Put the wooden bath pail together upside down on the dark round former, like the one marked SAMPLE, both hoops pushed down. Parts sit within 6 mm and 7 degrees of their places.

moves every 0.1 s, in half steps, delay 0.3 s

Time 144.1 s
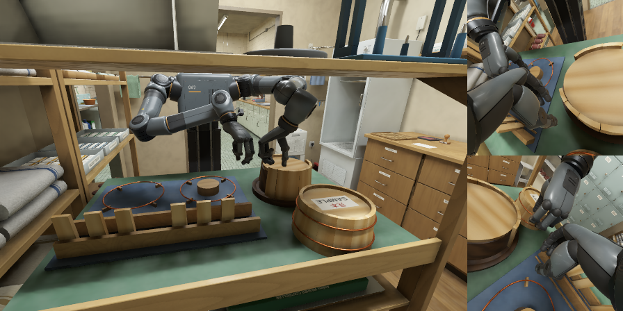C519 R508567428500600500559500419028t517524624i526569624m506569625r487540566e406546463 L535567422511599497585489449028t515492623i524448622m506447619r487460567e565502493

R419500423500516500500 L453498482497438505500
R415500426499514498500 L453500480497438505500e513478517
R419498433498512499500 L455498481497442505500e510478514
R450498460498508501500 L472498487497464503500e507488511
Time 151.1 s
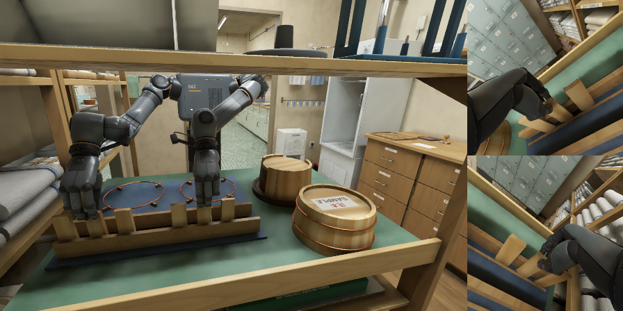C519 R413577359500600497521497402007t517534624i525559625m506557625r487540566e386548469 L480577373501600496479504598006t516466623i524444625m506443624r487460564e521503473

R511380511501480502500 L514378513500526500500e547430520
R539394535501478502500r500500497 L541396536500528500500r500500497e577430533
R566422560500478500500 L569424562502528499500e607440549
R586458578502478499500 L590460579502528501500e621458564
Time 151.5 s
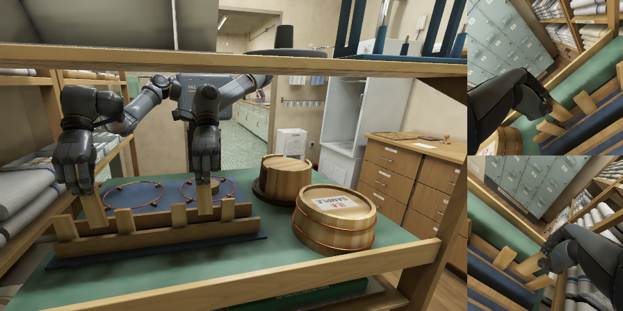C519 R413562359501600497527497404005t517536624i525559624m506557625r487540563e384541465 L480561373501600496487504599006t516466623i524445625m506443624r487460561e527492475

R597486587502478499500r500501498 L601484586502528501500r500499499e621472577
R599500589502478499500 L604500590502528499500e613486585
R597504589502478499500 L600504591502526499500e600492593
R598504591502478499500t501517494r500501499 L600504591502526501500r500499499e587496598
